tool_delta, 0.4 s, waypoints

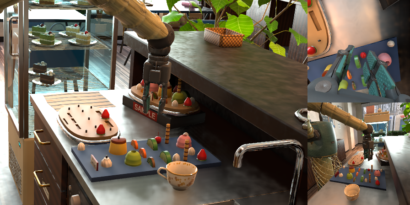R 43 530 1555, -1 100 0, 99 1 -17, 34. Base. Camera 657, 2 31 95, 100 -8 0

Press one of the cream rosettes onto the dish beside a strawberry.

R436626538499500444500 B500500500
